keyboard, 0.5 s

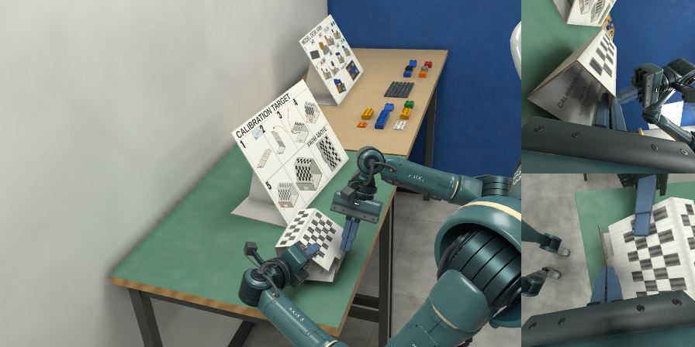R 124 783 1029, -32 89 -32, -91 -20 37, 1. L 43 766 998, 61 20 77, 54 -81 -22, 1. Base. Camera 844, -5 48 87, 99 10 0

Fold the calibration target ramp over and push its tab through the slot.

R> x1 L> d3 f2 s1 x1
